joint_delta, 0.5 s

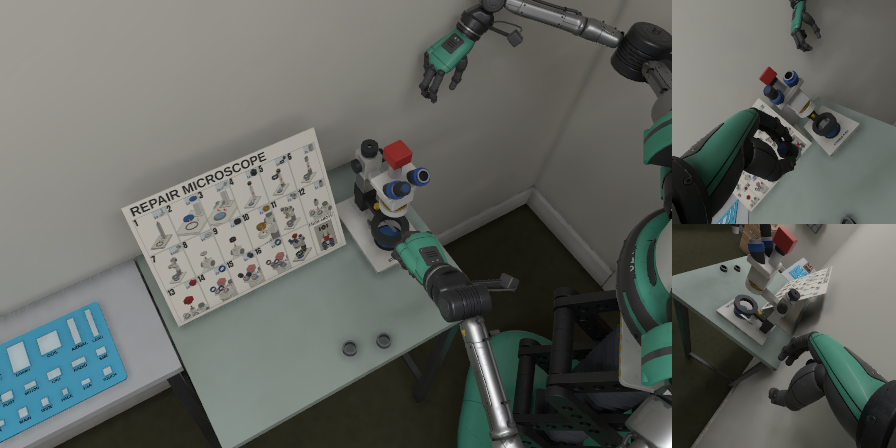R joints 56 75 -41 83 107 -75 -49, 502 -421 235, 0 0 -100, 64 77 0, 46, tips 15 16 125, 24 77 126, 6 77 125, -10 40 66, -21 39 59. L joints 54 51 -52 122 62 -49 0, 478 37 236, 30 -21 -93, -46 82 -34, 20, tips 15 -29 124, 24 -64 125, 6 -64 126, -10 -43 56, -22 -42 51. Torso joints 280. Base. Camera 479 617 1229, 13 -52 -84, -96 -27 2

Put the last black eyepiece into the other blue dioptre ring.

R500500500501500500500499t500500500r500500500l500500500 L570348483491426475528485t501481494i499509498m500511496r500500500l500500500 B500500500
